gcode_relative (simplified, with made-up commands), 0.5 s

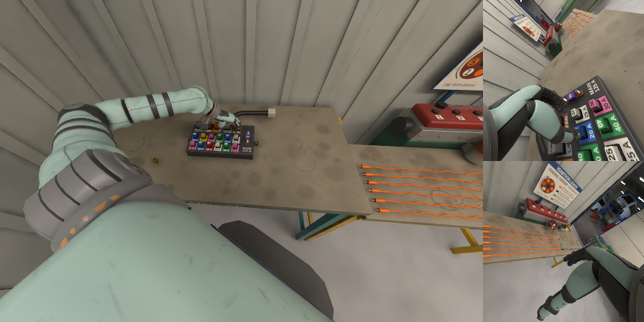R 356 -471 398, 0 0 -100, 91 -42 0, 81, tips 13 -10 103, 18 89 104, 3 90 105. L 430 371 105, 5 4 -100, -79 61 -2, 44, tips 13 -11 104, 18 -68 105, 3 -68 105. Base. Camera 65 42 599, 45 33 -83, 57 -82 -2

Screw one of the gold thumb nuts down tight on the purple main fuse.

T1 G91 G1 X-0.3 Y0.0 Z0.1
T2 G91 G1 X-46.4 Y47.2 Z0.2 A-0.3 B0.2 C20.4 S43.9
